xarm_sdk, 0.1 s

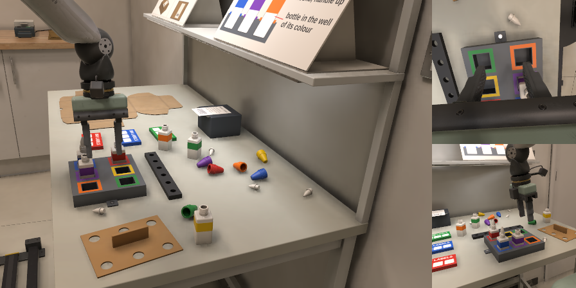R 372 99 114, 0 -16 -99, -100 4 -1, 52. Base. Camera 292 -695 465, 37 84 -39, 92 -38 5
arm.set_servo_cartesian([372.3, 99.4, 114.0, -179.6, -9.4, -92.2])
arm.set_gripper_position(400)
base.move(0.0, 0.0, 0.0)

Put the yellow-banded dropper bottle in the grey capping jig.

arm.set_servo_cartesian([404.5, 51.1, 116.1, -179.4, -7.6, -93.7])
